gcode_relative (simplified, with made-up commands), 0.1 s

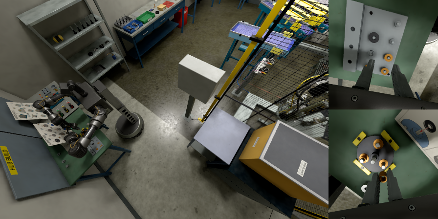R 445 -34 956, 0 0 -100, 90 -44 0, 15. L 401 259 976, 0 0 -100, -100 -7 0, 35. Base. Camera -126 1110 2245, -25 -35 -90, -69 72 -9

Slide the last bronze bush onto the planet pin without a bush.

T1 G91 G1 X0.1 Y0.2 Z-10.1 A0.0 B0.0 C0.0 S0.0
